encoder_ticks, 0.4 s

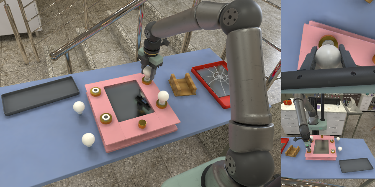R joints 17 39 26 92 -20 53 -93, 601 15 971, 0 0 -100, -94 -34 0, 45. Torso joints 559. Base. Camera -72 414 1626, 62 -34 -71, -41 -91 8
2241,2496,2348,3100,1815,2649,984,45,559,0,0,2048

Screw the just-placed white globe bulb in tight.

2139,2476,2202,3096,1932,2637,1512,42,559,0,0,2048
